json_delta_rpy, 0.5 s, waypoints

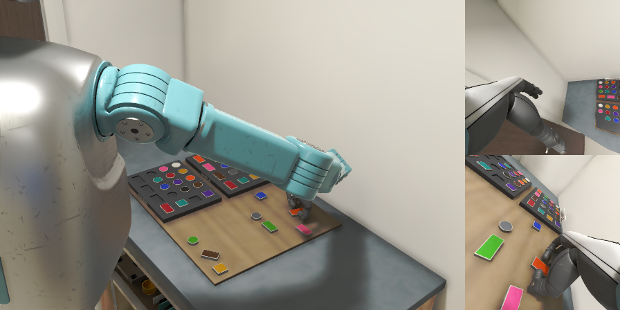R 441 -517 12, 0 0 -100, 90 44 0, 15, tips 17 26 107, 18 68 108, 7 44 74. L 473 -8 598, 0 0 -100, -100 0 0, 96, tips 15 12 123, 21 -106 124, 4 -106 125. Base. Camera -668 -440 830, 86 7 -51, 10 -99 3

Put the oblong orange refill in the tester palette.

{"right": {"position": {"x": 0.3, "y": 0.0, "z": -3.3}, "rotation": {"roll": 0.1, "pitch": -0.4, "yaw": 0.3}, "grip": 0.08, "thumb": {"thumb_x": 0.0, "thumb_y": 5.0, "thumb_z": 0.0}, "index": {"index_x": 0.0, "index_y": -5.0, "index_z": 0.0}, "middle": {"middle_x": 0.0, "middle_y": 0.0, "middle_z": 0.1}}, "left": {"position": {"x": 0.1, "y": 0.0, "z": -0.3}, "rotation": {"roll": 0.0, "pitch": 0.0, "yaw": 0.1}}, "base": {"forward": 0.2, "left": 0.2, "turn_left": 0.0}}
